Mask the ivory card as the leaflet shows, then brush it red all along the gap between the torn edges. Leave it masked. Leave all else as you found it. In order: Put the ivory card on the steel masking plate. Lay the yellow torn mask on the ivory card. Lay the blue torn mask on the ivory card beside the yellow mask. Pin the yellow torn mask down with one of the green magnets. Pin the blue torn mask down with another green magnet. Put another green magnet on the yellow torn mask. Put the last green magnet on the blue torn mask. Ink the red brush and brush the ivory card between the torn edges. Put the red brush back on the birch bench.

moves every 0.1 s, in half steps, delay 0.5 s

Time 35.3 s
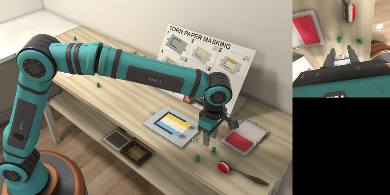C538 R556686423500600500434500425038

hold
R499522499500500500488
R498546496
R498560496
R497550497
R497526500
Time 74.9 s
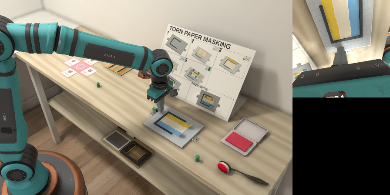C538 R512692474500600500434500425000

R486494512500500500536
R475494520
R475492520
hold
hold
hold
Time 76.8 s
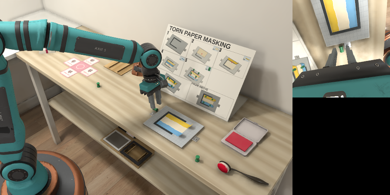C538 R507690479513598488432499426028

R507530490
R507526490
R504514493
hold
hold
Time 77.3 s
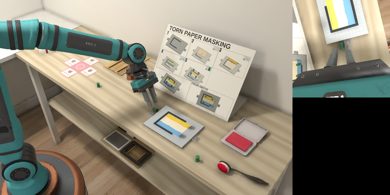C538 R505692482535587466430500429024

hold
R497496500500502500476
hold
hold
R499498499
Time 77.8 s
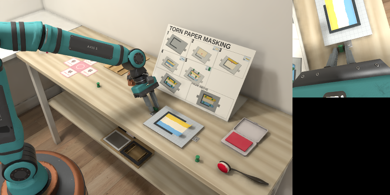C538 R506697481536587465430500428024

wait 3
R497490503506498506500
R494482503514498514500
R493478504522500524500
R492482506528500529500
R492488506530500532500
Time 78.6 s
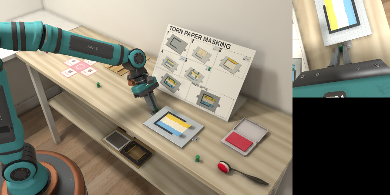C538 R506697481536587465430500429011

R492490506532500533500
R492490506532500533500
R492490506532500533500
R492492506532500533500
R493494504532502533500
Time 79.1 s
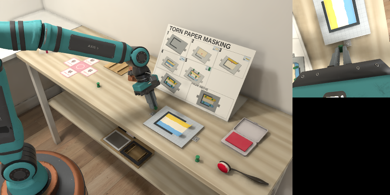C538 R505694482525593475430500429011

R494494503530500532500
R493496504530500532500
R493494504532500533500
R493496504532500533500
R494498503532500533500
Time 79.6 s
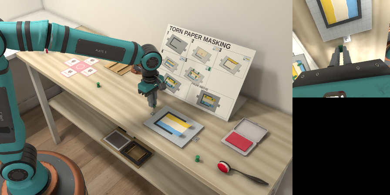C538 R504692483501600499430500428011

R494500503532500533500
R494500503532500533500
R494502503532500533500
R494502503529500530500
R494504503526500528500
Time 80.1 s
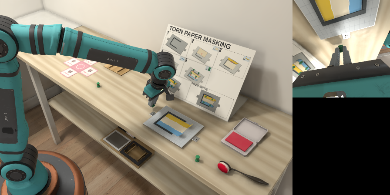C538 R503692484474593526430500429011

R496502502520500519500
R497504500513500512500
R497504500
R496508502
hold
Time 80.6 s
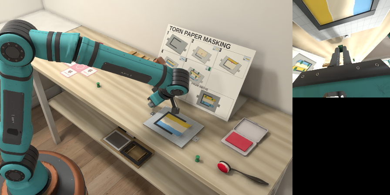C538 R502692484455577544430500429011

R497502500
hold
hold
R497500500
hold
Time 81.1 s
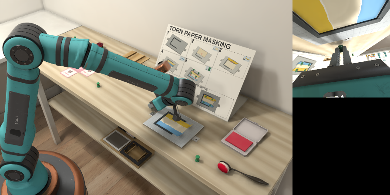C538 R502694485448568552430500429011

hold
R497500500500500500517
hold
hold
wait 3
R499498501499500499500
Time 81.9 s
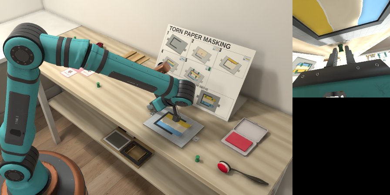C538 R502695485448568552430500429028

R499500501491500492500
R497500500485498483500
R497500500477498475500
R499500499472498471500
R499500499471500470500
R499500499472498468500
R499498499472498468500
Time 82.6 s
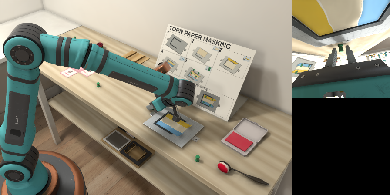C538 R502695485449569551430500429028

R501498499471498467500
R500496500470500468500
R501496499470500468500
R499496499471498470500
R500496497472498468500
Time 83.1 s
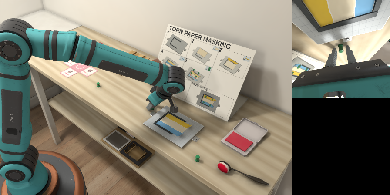C538 R502696485464587535431500428028

R500496497477498472500
R500496500480500478500
hold
R499498501494500494500
hold
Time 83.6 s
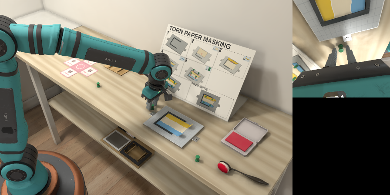C538 R502696484486598513432500427028

hold
hold
R501500496
R503504491
R503504491
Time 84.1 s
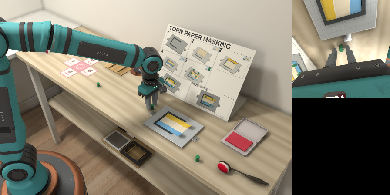C538 R503696484500600500432500427028

hold
hold
R499498501500500500472
hold
hold
hold
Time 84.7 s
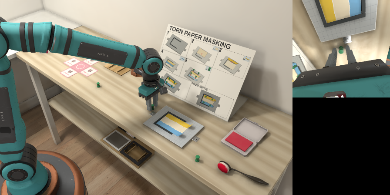C538 R503696483500600500432500427028

hold
hold
R515480484
R537462467
R568454443
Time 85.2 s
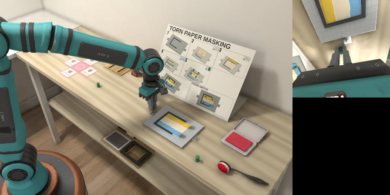C538 R504697483500600500432500427011

R585464429
R583484430
R569502442
R540510467
R517512485
R501510496
R497510500
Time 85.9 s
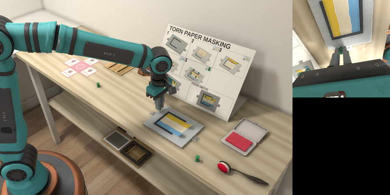C538 R515690473500600501432500427011

R497510500
R497508500
hold
R499500501500500500521
R497496500
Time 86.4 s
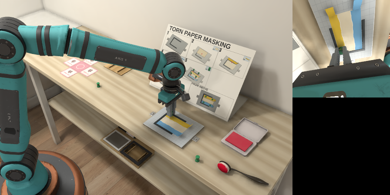C538 R523693467500600500432500426011

hold
hold
hold
hold
R487474507500500500506
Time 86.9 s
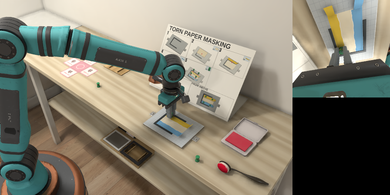C538 R523694467500600500432500427024

R471454519
R439452541
R412470560
R394488573
R389494576
R389496576
R387496578
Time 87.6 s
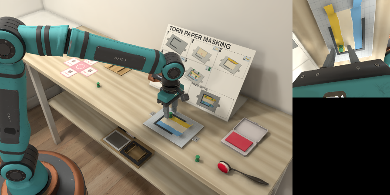C538 R521691468500600500432500427038

R387496578
R387494578
R389494576
R389494576
R389496576
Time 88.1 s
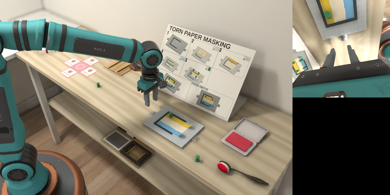C538 R498688485500600500432500427038

R389496576
R389496576
R389496576
R389494576
R391496576
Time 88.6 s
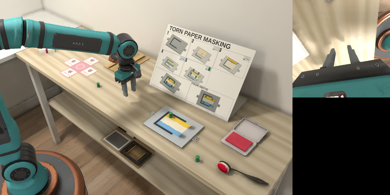C538 R476687500500600499432500427038

R405496564
R425496553
R454498531
R478498515
hold
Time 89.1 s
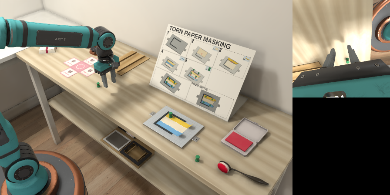C538 R452687517500600499432500427038

hold
hold
hold
hold
hold
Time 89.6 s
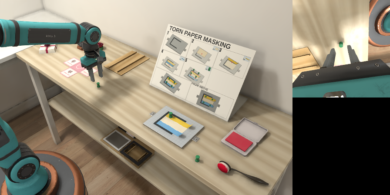C538 R437686527500600500432500426038

hold
R500498497
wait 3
R500522497501500499488
R503546494
R503558494
R501550496
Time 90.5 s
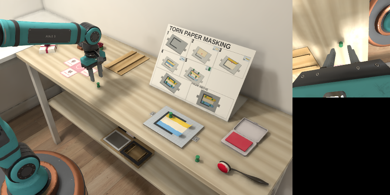C538 R437686527500600500432500426038

R499530499
hold
hold
hold
R500498500500500500474
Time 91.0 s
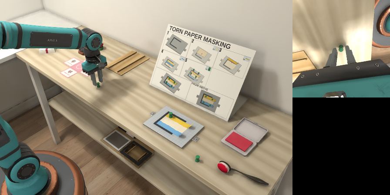C538 R438694527500600500432501427026

hold
hold
R499498499
hold
hold
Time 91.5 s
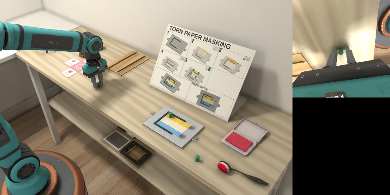C538 R438697527500600501432501427024

R514484483
R533470465
R561468439
R580480425
R591490413
R594492410
R595492409
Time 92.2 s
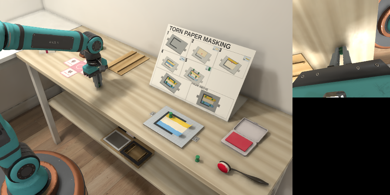C538 R440695525500600501432501426011

R594492410
R594492410
R594492410
R595492409
R595492409
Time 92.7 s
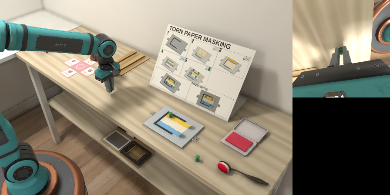C538 R459692507500600501432501426011

R594492410
R594492410
R594492410
R594492410
R594492410
